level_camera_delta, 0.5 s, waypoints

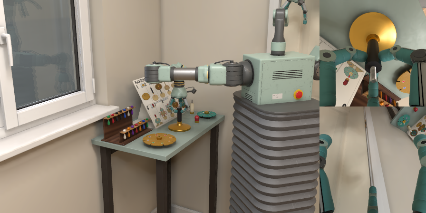R 647 114 1975, -10 91 41, -84 -30 46, 142, tips 0 -82 147, 71 41 147, -71 41 147. L 100 635 2061, 0 100 0, 74 0 -67, 20, tips 0 19 132, 15 -10 132, -16 -7 131. Base. Camera 729, 0 28 96, 100 2 0

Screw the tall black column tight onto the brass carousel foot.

R500500500 L500500500500548501485t500490494i487515488m517503490 B500500500
